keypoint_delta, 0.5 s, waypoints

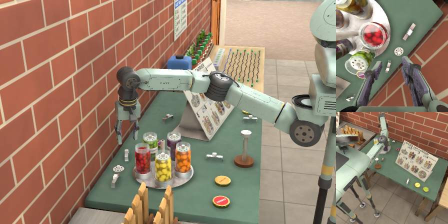R -162 698 1363, -8 99 15, -94 -3 -34, 50. Base. Camera 848, 0 40 92, 100 1 0

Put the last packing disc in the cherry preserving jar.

R462580500487496521500499495 B500500500
